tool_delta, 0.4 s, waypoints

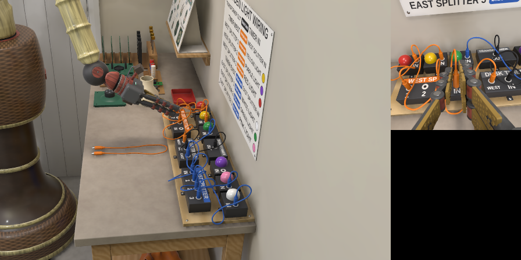R -49 704 1327, 87 48 11, 11 2 -99, 10. Base. Camera 831, 2 51 86, 100 -5 0

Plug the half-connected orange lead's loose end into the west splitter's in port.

R494498540504516496496 B500501500
